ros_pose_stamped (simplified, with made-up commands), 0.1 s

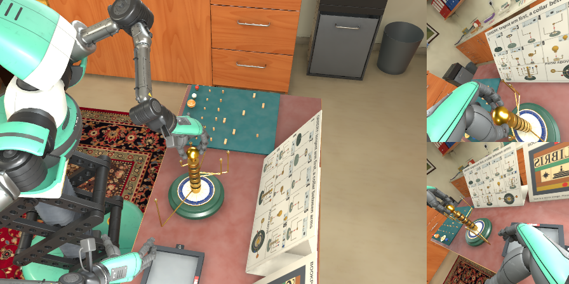R 295 -336 923, -9 88 -48, 96 -5 -27, 96, tips 15 -12 123, 21 106 124, 4 106 125, -13 107 122, -28 104 102. L 470 -98 974, 2 -1 -100, -90 -43 -2, 33, tips 15 -21 125, 24 -68 126, 6 -70 125, -10 -40 66, -21 -39 59. Base. Camera 493 -870 1869, 3 67 -74, 100 -7 -2
right_pose: {position: {x: 0.2951, y: -0.3363, z: 0.9235}, orientation: {x: -0.669, y: -0.539, z: -0.281, w: 0.428}}
right_gripper: {position: 0.0960}
right_thumb: {thumb_x: 0.0150, thumb_y: -0.0121, thumb_z: 0.1231}
right_index: {index_x: 0.0211, index_y: 0.1057, index_z: 0.1242}
right_middle: {middle_x: 0.0040, middle_y: 0.1063, middle_z: 0.1253}
right_ring: {ring_x: -0.0125, ring_y: 0.1067, ring_z: 0.1216}
right_little: {little_x: -0.0281, little_y: 0.1044, little_z: 0.1022}
left_pose: {position: {x: 0.4703, y: -0.0978, z: 0.9739}, orientation: {x: -0.845, y: 0.535, z: -0.014, w: 0.001}}
left_gripper: {position: 0.0327}
left_thumb: {thumb_x: 0.0145, thumb_y: -0.0209, thumb_z: 0.1247}
left_index: {index_x: 0.0236, index_y: -0.0676, index_z: 0.1260}
left_middle: {middle_x: 0.0060, middle_y: -0.0696, middle_z: 0.1253}
left_ring: {ring_x: -0.0096, ring_y: -0.0401, ring_z: 0.0656}
left_little: {little_x: -0.0213, little_y: -0.0389, little_z: 0.0591}
base: {forward: 0.0000, left: 0.0000, turn_left: 0.000}

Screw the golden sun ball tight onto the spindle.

right_pose: {position: {x: 0.2958, y: -0.3362, z: 0.9235}, orientation: {x: -0.669, y: -0.539, z: -0.281, w: 0.428}}
right_thumb: {thumb_x: 0.0149, thumb_y: -0.0120, thumb_z: 0.1231}
right_index: {index_x: 0.0211, index_y: 0.1056, index_z: 0.1243}
right_ring: {ring_x: -0.0126, ring_y: 0.1067, ring_z: 0.1216}
left_pose: {position: {x: 0.4682, y: -0.0982, z: 0.9728}, orientation: {x: -0.943, y: 0.332, z: -0.008, w: 0.002}}
left_gripper: {position: 0.0287}
left_thumb: {thumb_x: 0.0158, thumb_y: -0.0205, thumb_z: 0.1246}
left_index: {index_x: 0.0236, index_y: -0.0629, index_z: 0.1259}
left_middle: {middle_x: 0.0060, middle_y: -0.0646, middle_z: 0.1253}
left_ring: {ring_x: -0.0097, ring_y: -0.0400, ring_z: 0.0650}
left_little: {little_x: -0.0206, little_y: -0.0389, little_z: 0.0589}
base: {forward: 0.0000, left: -0.0001, turn_left: 0.000}
